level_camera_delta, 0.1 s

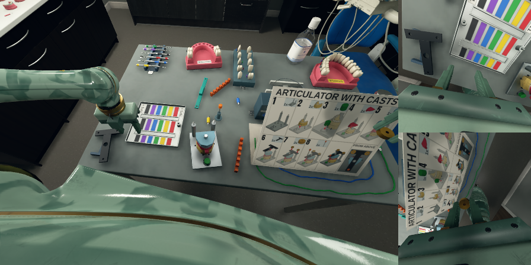R 390 282 167, 0 100 0, 42 0 -91, 23. L -245 487 293, 0 100 -1, 100 0 3, 50. Base. Head 15 60. Camera 592, 0 87 50, 100 0 0

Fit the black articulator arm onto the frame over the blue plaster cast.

R500500500500500500492 L449510505500495501500 B500500500 E500500
